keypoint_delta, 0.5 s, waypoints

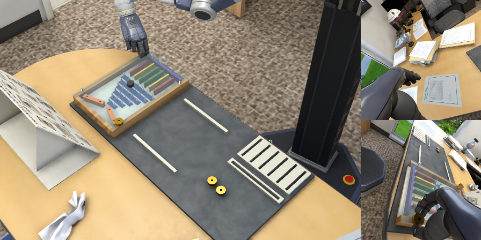R -186 1117 1296, 0 100 0, 40 0 -92, 22, tips 15 27 125, 24 65 126, 7 65 126, -10 40 66, -22 39 60. L 495 776 639, 0 100 0, 58 0 82, 96, tips 15 12 123, 21 -106 124, 4 -106 125, -13 -107 122, -28 -104 102. Base. Camera 1189, -3 76 65, 100 4 0

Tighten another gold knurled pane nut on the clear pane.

R500500500508500484493500517t502518495i498491497m499491496r500500497l501500497 L501500500 B500500500
